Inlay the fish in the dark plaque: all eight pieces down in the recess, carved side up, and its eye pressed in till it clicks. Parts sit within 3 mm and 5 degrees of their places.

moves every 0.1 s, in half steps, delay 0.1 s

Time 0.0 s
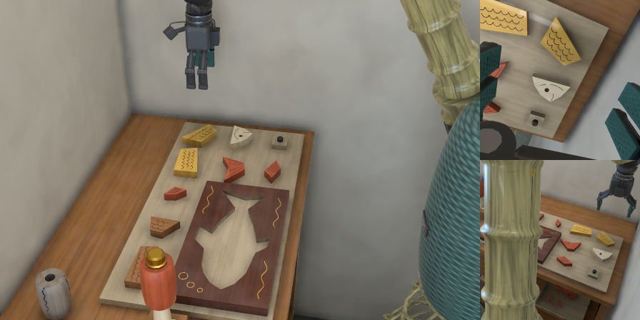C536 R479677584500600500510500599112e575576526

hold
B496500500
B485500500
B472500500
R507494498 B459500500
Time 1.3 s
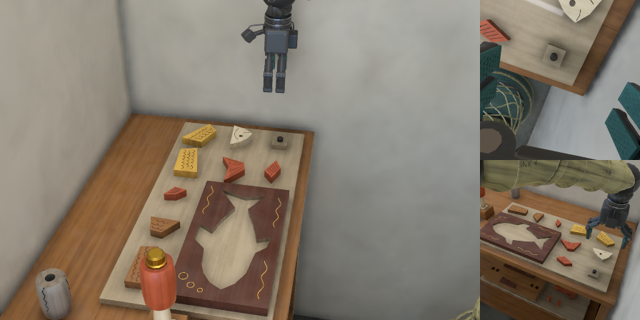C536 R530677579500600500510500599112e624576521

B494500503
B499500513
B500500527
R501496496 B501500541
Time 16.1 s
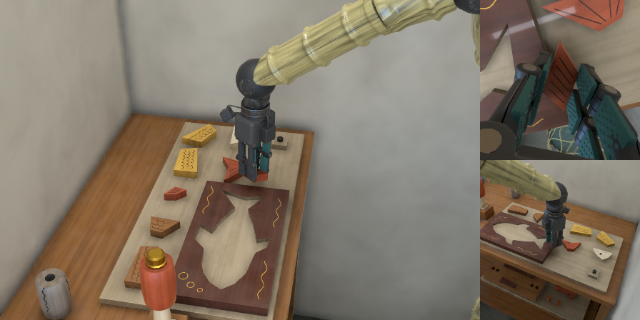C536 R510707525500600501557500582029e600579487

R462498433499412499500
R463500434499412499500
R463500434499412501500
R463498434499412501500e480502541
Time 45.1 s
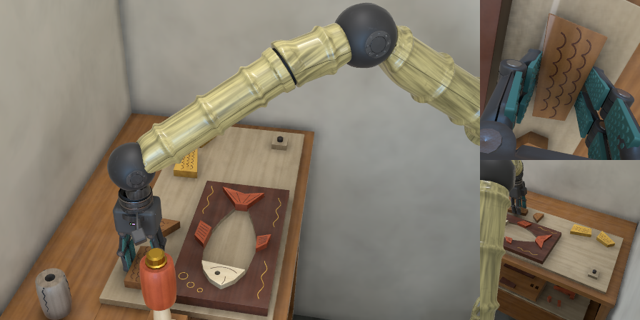C536 R455718464500600500401500513047e559612500

hold
R501486499
R501464499
R507446501500506500500
R520438505500518500500
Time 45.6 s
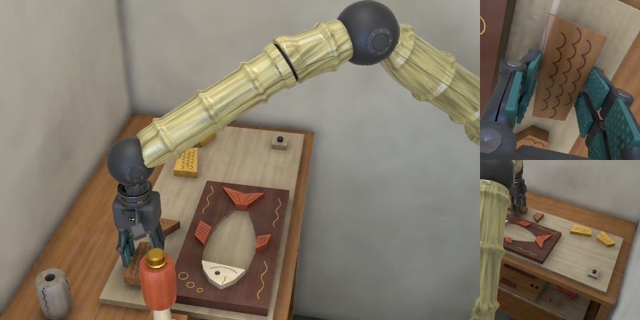C536 R456710465500600500401500516047e561609501

R540450510500538500500
R558474514500558500500
R571492518500570500500e560442469
R577498521501578499500
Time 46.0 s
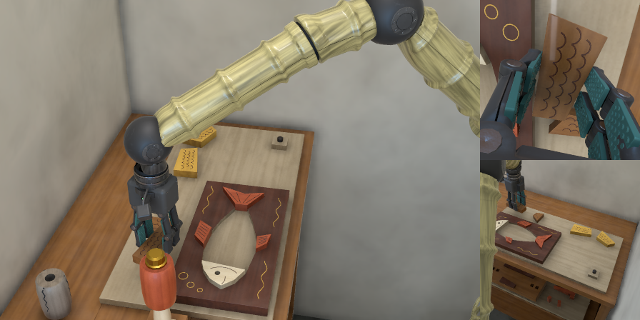C536 R469705468500600500418500558047e572597497

R581498522501582499500
R581498522500584500500
R581498522499584499500
R581498522500582497500
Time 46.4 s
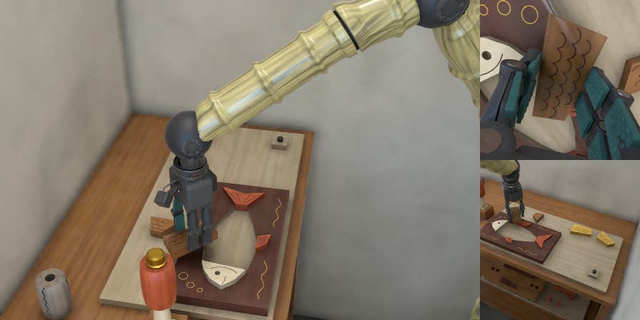C536 R484705473499600499462500592047e588586488

R577498521501576499500
R567498517501568499500e558482445
R551504513500552497500e541492454
R533510509500534497500e522498471
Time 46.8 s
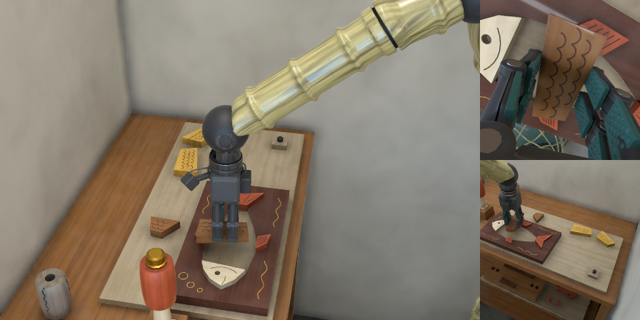C536 R499705477500600500512500599047e600582478

R517512505501518499500
hold
hold
R501500499500500500500
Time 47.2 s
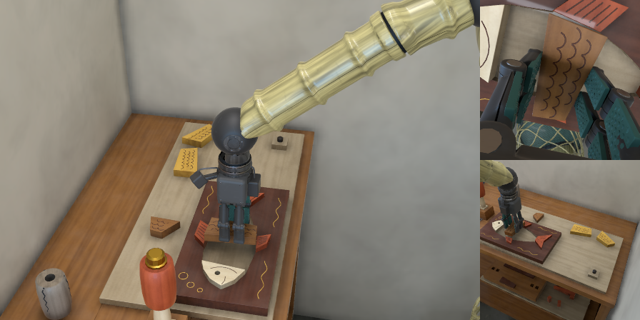C536 R501707477500600500520500598047e601582476

hold
R500502500
R497506500
R497508500
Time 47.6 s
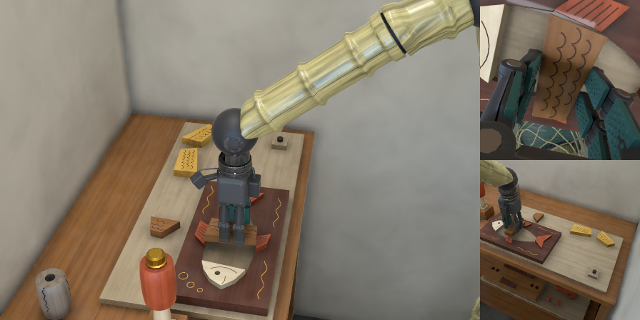C536 R501707477500600500520500598047e601582476

R500506500
R501504499
R501506499
R500510500
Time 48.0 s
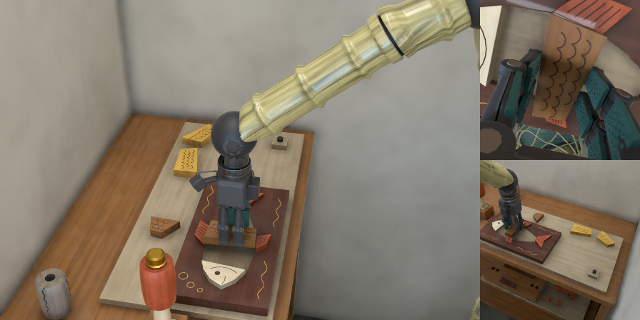C536 R501709477500600500520500598047e600583475

R500512500
R501510499
R501510499
R500510500
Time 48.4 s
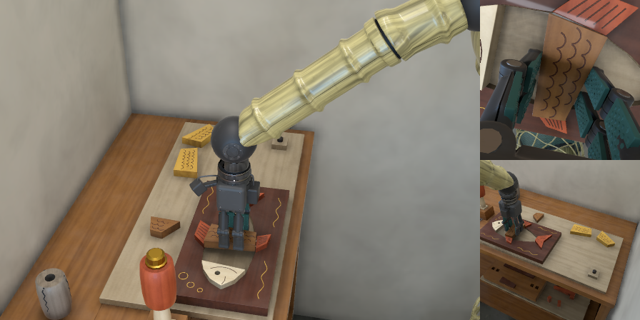C536 R501712477500600500520500598047e599584475

R501510501500502500500
R501508501
R500506500
R500506500
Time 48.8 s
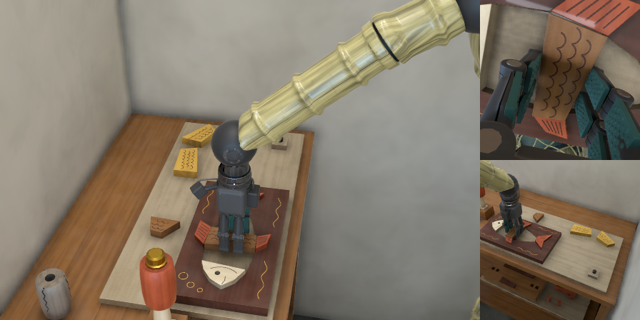C536 R501714477500600500521500598047e598585475

hold
hold
hold
R501500499500500500510
R501500499500500500508
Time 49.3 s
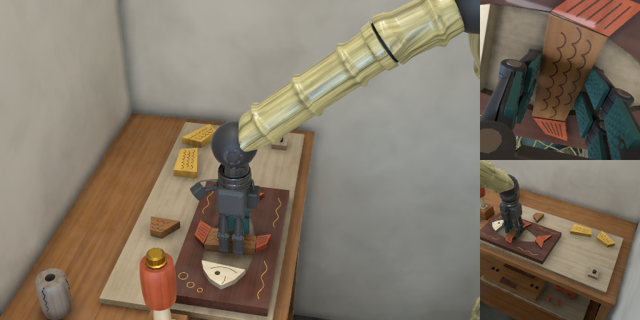C536 R501714477500600500521500598047e597585475

R500500500
hold
R500490500
R500470500
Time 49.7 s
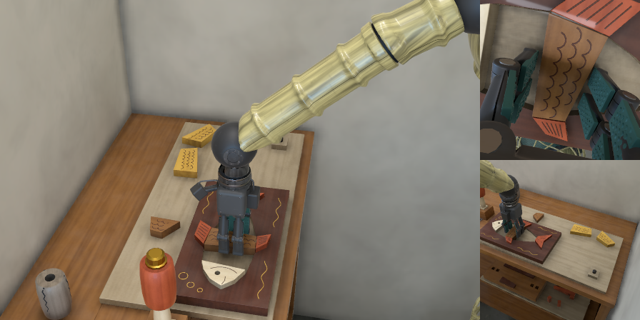C536 R501714477500600500521500598056e598584475

R496460502500508500520
R489466506500522500500
R475482512500542500500
R459496519500564500500
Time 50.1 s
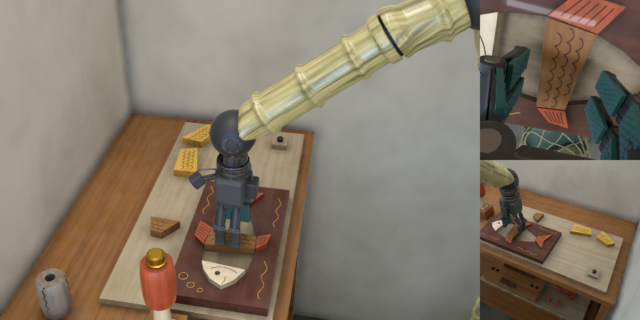C536 R498707479500600500537500593076e599584473

R450504524500578500500
R444506527500586500500
R443504528500590500500e461554457
R443502528500592500500e461556460
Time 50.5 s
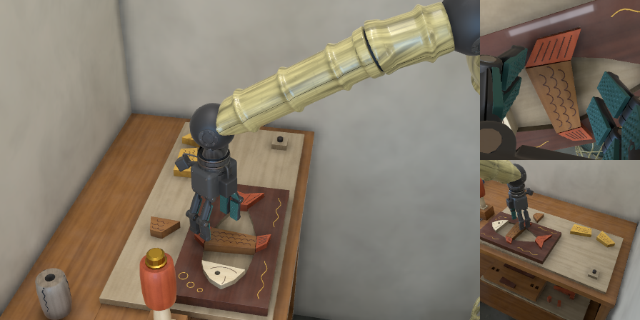C536 R488707484501600500580500560076e591595464

R444502527501590501500e460556467
R445500528501590501500e460554475
R445500528499592501500e457554484
R443500528499592501500e455556490
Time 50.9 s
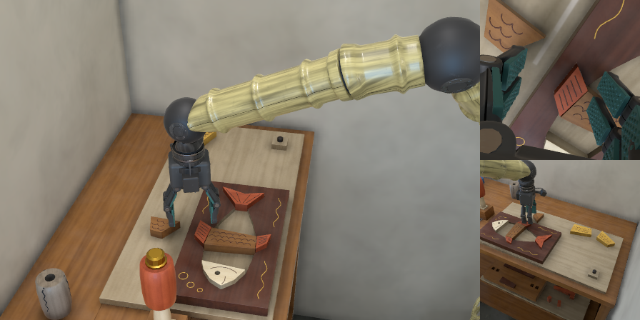C536 R475707490501600500600499495075e582607459

R447502527501584501500
R454504522501574501500
R465508516500558503500
R478516512499538501500
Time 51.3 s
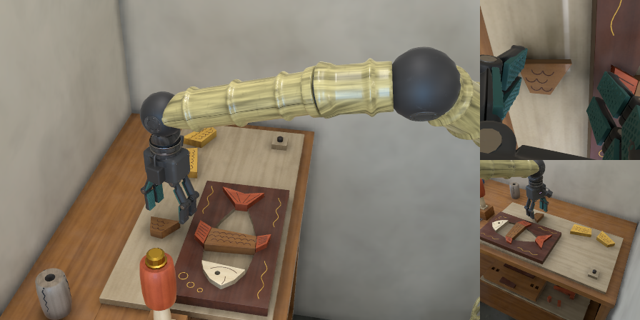C536 R464708496500600500576500435076e573617459

R489516506500520500500
hold
R500500500
hold
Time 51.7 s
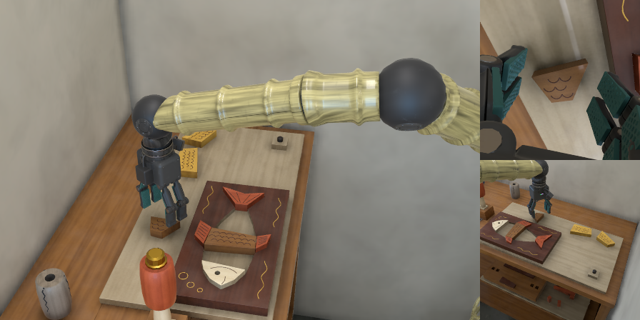C536 R462711496501600500570500429076e571619459

hold
R499510501500502500500
R500520503
R500526503500502500500
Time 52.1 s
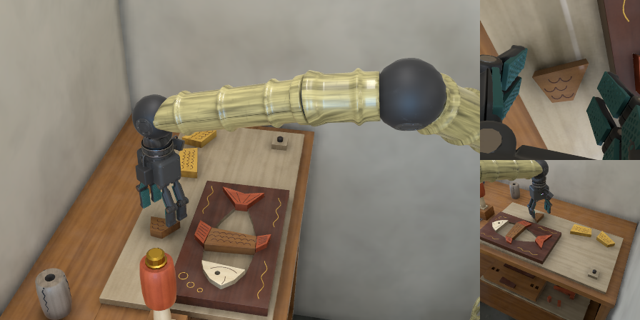C536 R462713497500600500569500428075e571620459

R500526500
R501520499
R501512499500500500472
hold
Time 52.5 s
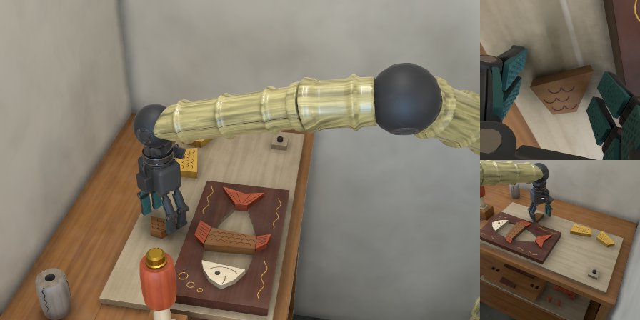C536 R462717497501600500569500428076e570622459

hold
R500500500
R500496500e503504494
R500478500
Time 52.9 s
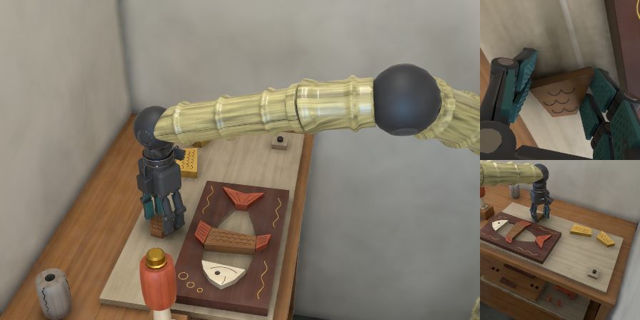C536 R462717497501600500569500428057e570622459

R501456499500498500500
R508446500499486501500
R514450500500472500500
R521466498500452500500
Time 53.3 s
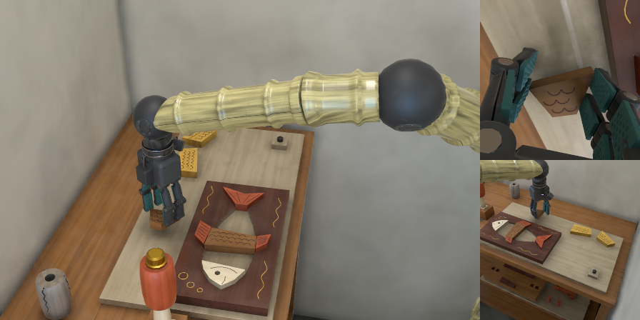C536 R463709497500600500574500433057e573617460

R527482498500432500500e526460511
R534492499500422500500
R538496498501418499500
R537498499500416500500
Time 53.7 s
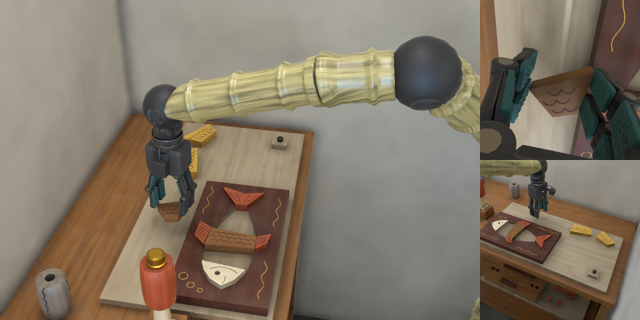C536 R469705497500600500598500478057e579607463

R535498498500414500500
R535498498500414500500e525454532
R537498496501414499500
R538498498501414499500
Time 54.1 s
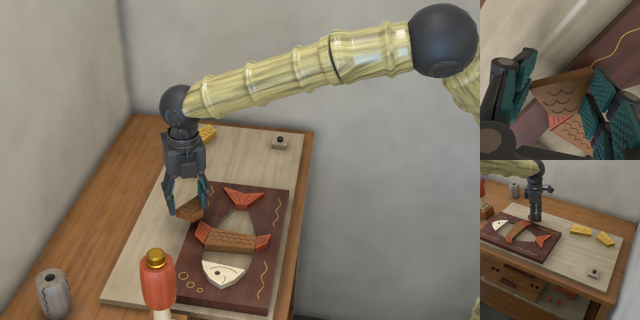C536 R478705496500600500587500550057e584597471

R537498499500416500500
R537498499500416500500
R535498498500414500500
R535498498501414499500
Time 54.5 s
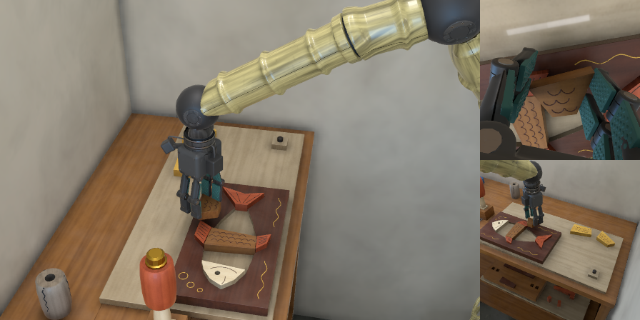C536 R485705496500600500547500588057e589587483

R537498499500416497500
R538498498499416499500e520470563
R538498498500414500500e518472565
R537498496500414500500e517474569
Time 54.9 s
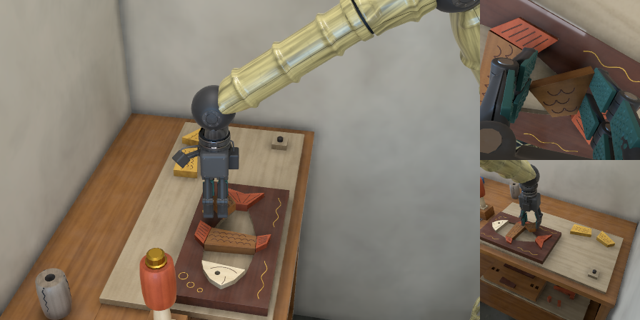C536 R493705496500600500483500599057e594580497

R535498498500418500500
R531504499500426500500
R527506498500438500500
R518506498500456500500
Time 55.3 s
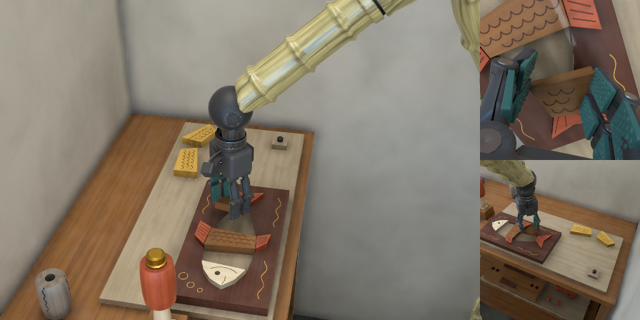C536 R501706495499600500427500569057e596576511

R513508498501474499500
R506504500500488497500
R501500499500496500500
hold
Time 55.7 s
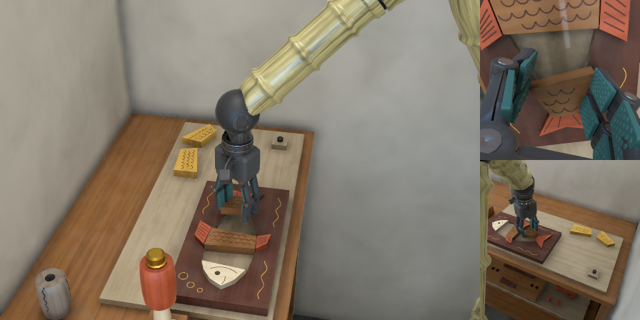C536 R502707495500600500419500559057e596576514

hold
R501504499
R501508499
R501508499
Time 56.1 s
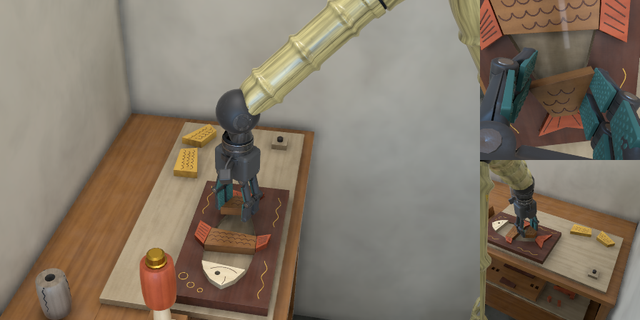C536 R502708495500600500419500559057e596576514

R501506499
R501506499
R500508500
R500510500
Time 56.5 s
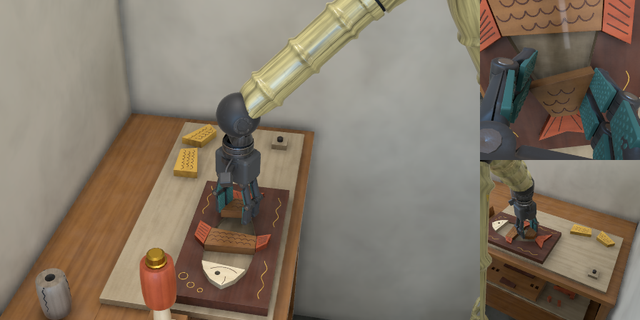C536 R502709495500600500419500559057e595577514

R500512500
R501512499
R503510500
R502508504
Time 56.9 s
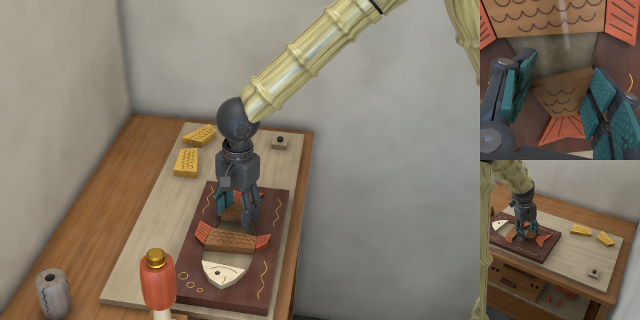C536 R502712495500600500419500559057e593578513

R502508507
R502508507
R502506504
R501504501
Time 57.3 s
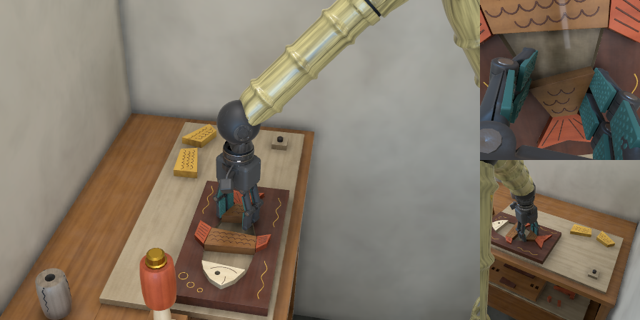C536 R503714496500600500419500559057e593578514

hold
hold
R500502500500500500510
R500502500500500500508
hold
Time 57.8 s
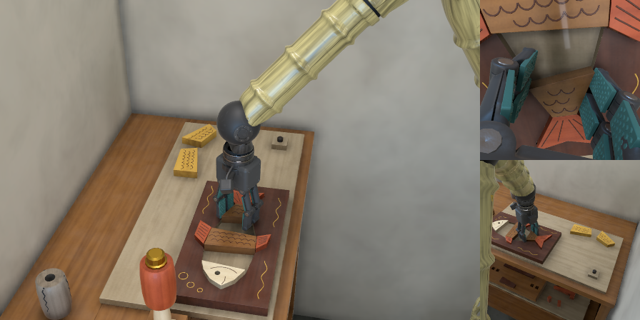C536 R503714496500600500419500559065e592578514

hold
R501488499
R501470499
R495460509500504500540
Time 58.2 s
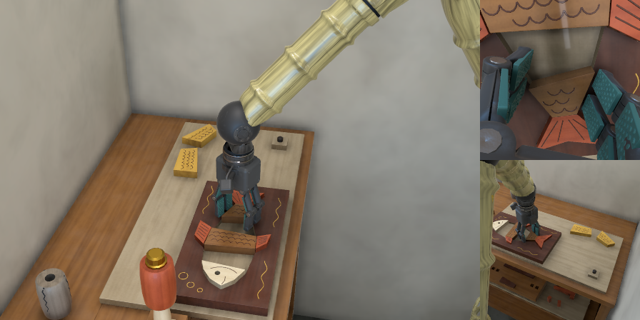C536 R503713496500600500419500559065e594577514

R485466524500512500540
R470484546500522500540
R452500570500532500525
R442508589500542500500
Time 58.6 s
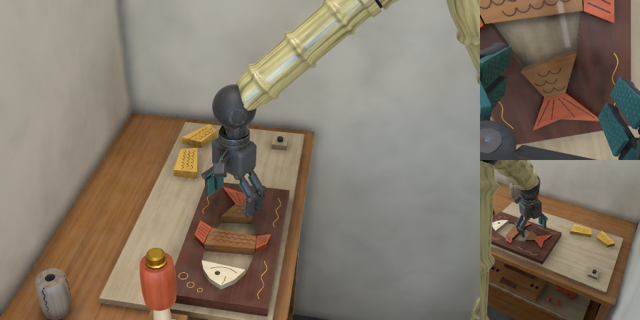C536 R496707506500600500430500571112e592578517

R436506599500546500500
R433500602500546500500
R433498602500548500500
R433500602501548501500
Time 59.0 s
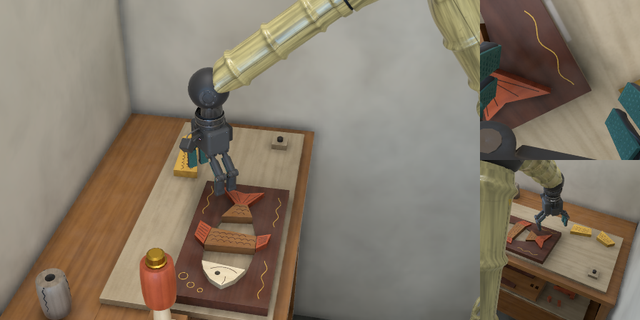C536 R482708528501600499459501591112e583585522

R431500600501548501500e451542508
R438500593501544501500e452544509
R447502582501538501500e456542514
R459512563501530501500e462538514
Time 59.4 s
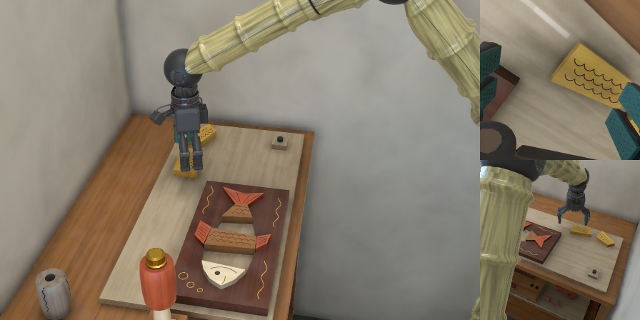C536 R470708546500600499488501599112e572594525

R471532542501520501500e466534512
R486534520501510501500
R496518507
hold
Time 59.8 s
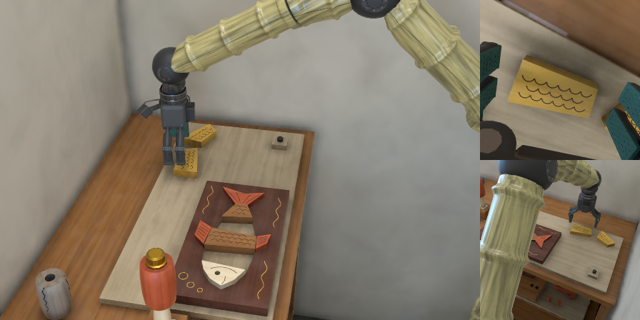C536 R464714554500600499501501600112e567600527

R503496497
hold
R501506499
R501512499500502500500
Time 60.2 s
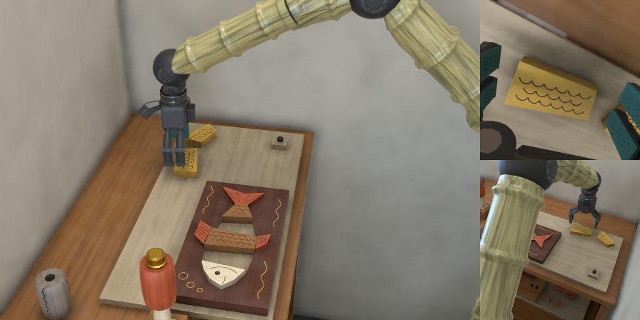C536 R464714554500600500501500600112e567600527

R501518499
R501524499
R501522499
R501516499
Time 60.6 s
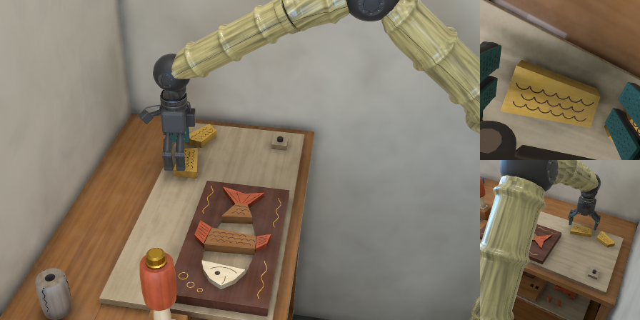C536 R464718554500600500502500600112e566601527

R501506499500500500477
hold
hold
hold
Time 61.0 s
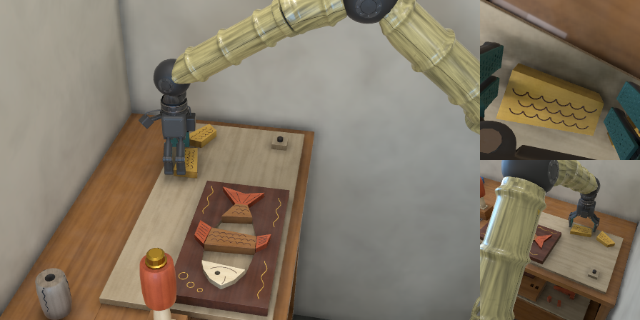C536 R464720554500600500502500600099e565602527

hold
hold
R501488499
R501466499
R504446490500496500500
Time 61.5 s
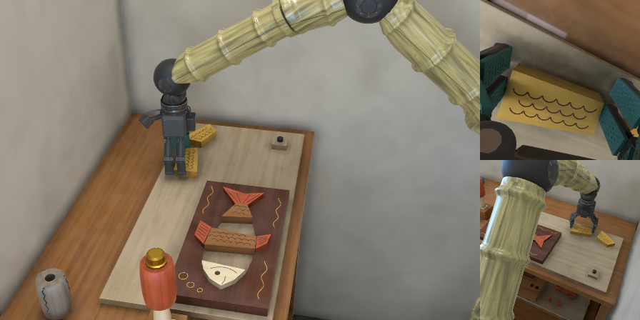C536 R464718554500600500502500600098e566601527

R511440471500488500500
R519454443500476500500
R529476415501464499500
R535490395501456499500
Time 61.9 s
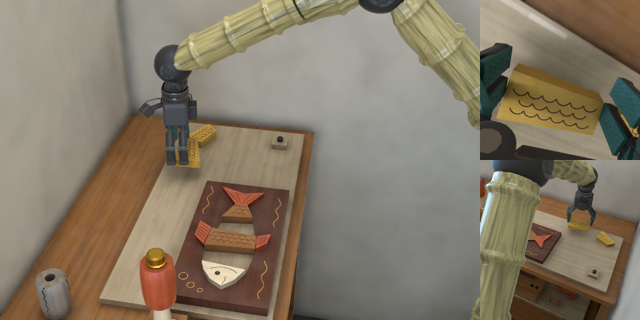C536 R468708543500600500485500599098e573593523

R540496383500452500500
R540496380500450500500
R540498380499450499500
R541498379499450499500e526480470
